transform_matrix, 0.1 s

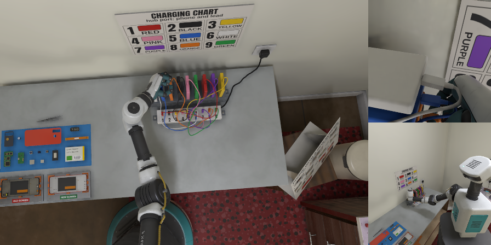R 492 -659 996, -41 -75 -52, 83 -55 14, 0, tips 15 37 104, 18 57 107, 6 45 63, -10 43 56, -22 42 51. Base. Camera 193 -476 2091, 13 -10 -99, -65 -76 -1
matrix: 0.388 0.826 -0.409 0.492 0.375 -0.547 -0.749 -0.659 -0.842 0.137 -0.522 0.996; gripper: 0.000; thumb: 0.015 0.037 0.104; index: 0.018 0.057 0.107; middle: 0.006 0.045 0.063; ring: -0.010 0.043 0.056; little: -0.022 0.042 0.051
base: 0.000 0.000 0.000

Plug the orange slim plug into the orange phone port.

matrix: 0.367 0.840 -0.399 0.490 0.383 -0.528 -0.758 -0.658 -0.848 0.125 -0.516 0.988; thumb: 0.020 0.057 0.092; index: 0.024 0.036 0.093; middle: 0.006 0.044 0.063; ring: -0.011 0.042 0.056; little: -0.021 0.041 0.052
